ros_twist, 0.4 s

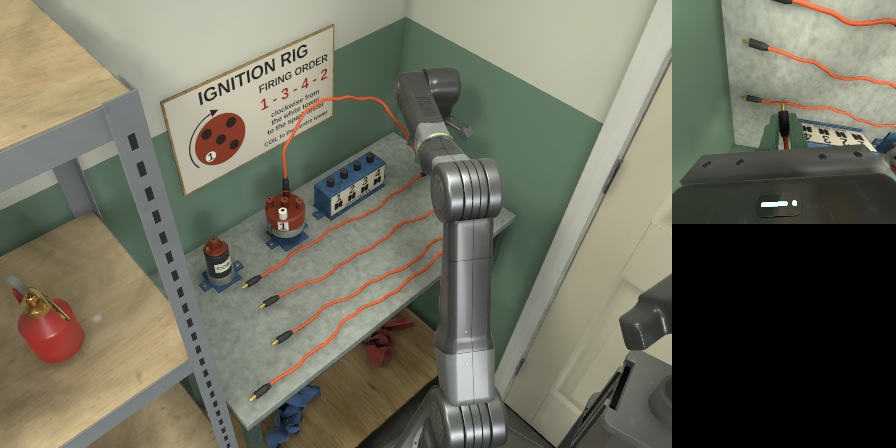R 438 -488 132, 11 -7 -99, 0 100 -7, 13. Camera 3 534 1099, 37 -56 -74, -83 -56 1

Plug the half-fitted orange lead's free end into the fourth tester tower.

twist: {linear: {x: 0.091, y: 0.054, z: 0.061}, angular: {x: 0.00, y: -0.68, z: -0.22}}
gripper: {position: 0.001}
